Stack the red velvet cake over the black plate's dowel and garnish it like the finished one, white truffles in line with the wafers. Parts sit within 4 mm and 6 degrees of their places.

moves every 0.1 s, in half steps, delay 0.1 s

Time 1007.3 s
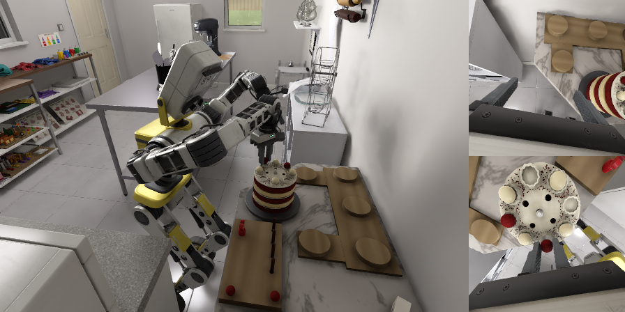C531 R531628447500600500418500442024e485580392 L554620500547587483467500406110e519588579

R500512500
hold
R500502500
hold
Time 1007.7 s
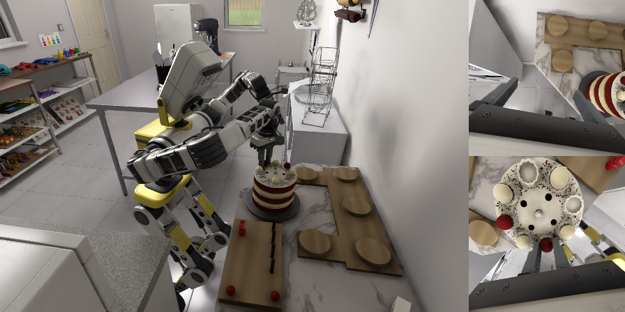C531 R531630447500600500418500442024e486581392 L554620500547587483467500406110e519589579

hold
R500500500500500500509
hold
hold
hold
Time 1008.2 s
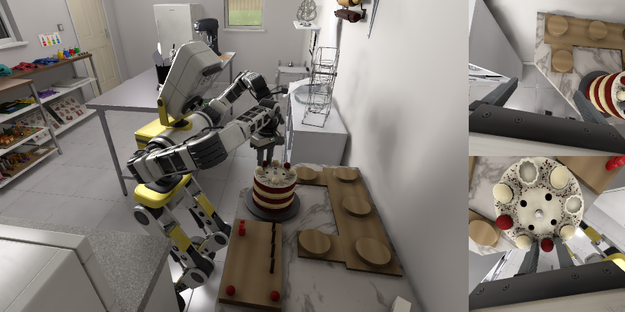C531 R531630447500600500418500442033e486581392 L554620500547587483467500406110e519589579

R500496500
R500478500
R500456500
R500430496500498500500
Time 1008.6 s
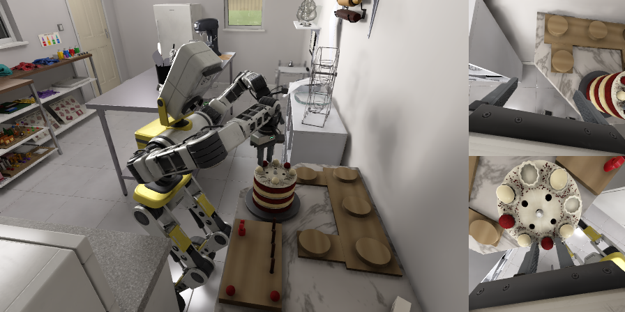C531 R531627447500600500418500442033e485581392 L554620500547587483467500406110e519589579

R499416487500494500500e483468510
R498438454500492500500e476478484
R497474422500492500504e472500454
R497508399500492500500e468518435
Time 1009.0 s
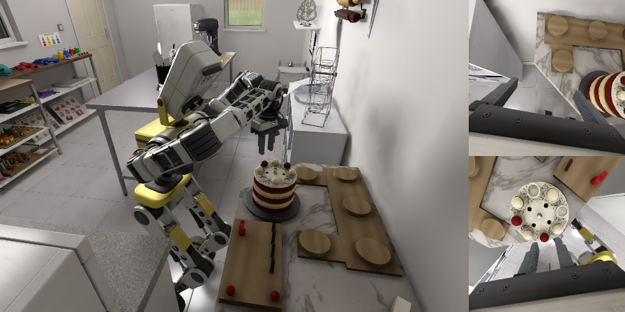C531 R531613438500600500421500438037e481576389 L554620501547586483467500406110e519588579

R497528394500494500500e465528430
R498536396500494500500e464532433
R498538396500494500500e464532440
R498538396498494501500
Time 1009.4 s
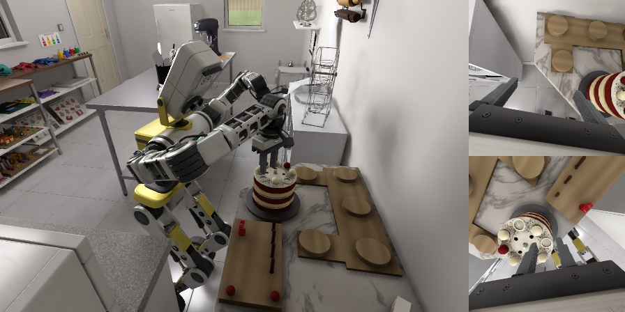C531 R530620416500600501424501435037e473582375 L554620500547587483467500406110e519589579

R496536397498494501500
R496536397499494498500
R497538394499494498500e462530460
R498536396500494500500e464524468
